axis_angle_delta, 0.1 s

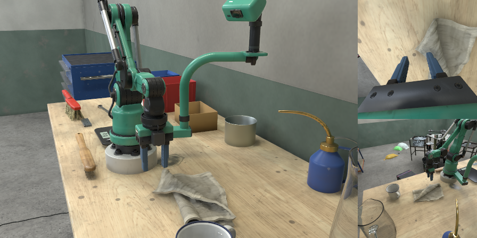R 181 56 81, -6 -1 -100, -25 97 0, 36. Camera 881 23 410, -94 12 -30, 13 99 -1

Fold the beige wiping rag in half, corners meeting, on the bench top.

position: 0.1 -0.1 -2.9; rotation: -0.24 0.96 0.17 6.4
